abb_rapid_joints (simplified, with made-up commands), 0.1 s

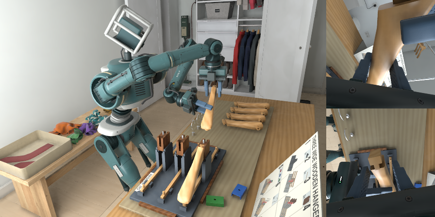R joints 120 17 -102 68 -60 94 -46, 517 -63 283, 1 9 -100, 99 12 2, 44. L joints 119 -10 -120 100 32 -81 5, 524 -124 228, 98 -15 -16, 6 -52 86, 35. Torso joints 347. Base. Camera 837 -1083 678, -45 80 -40, 88 47 -6
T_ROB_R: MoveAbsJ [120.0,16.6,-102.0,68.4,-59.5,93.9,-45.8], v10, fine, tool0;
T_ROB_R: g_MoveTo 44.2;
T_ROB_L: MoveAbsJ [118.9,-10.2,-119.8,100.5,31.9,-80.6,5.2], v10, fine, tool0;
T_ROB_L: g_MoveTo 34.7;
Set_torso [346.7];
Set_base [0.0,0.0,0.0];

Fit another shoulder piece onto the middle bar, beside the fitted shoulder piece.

T_ROB_R: MoveAbsJ [118.9,17.1,-102.3,70.1,-60.2,92.2,-45.0], v100, fine, tool0;
T_ROB_L: MoveAbsJ [118.9,-10.2,-119.8,100.5,31.8,-80.7,5.2], v10, fine, tool0;
T_ROB_L: g_MoveTo 0.0;
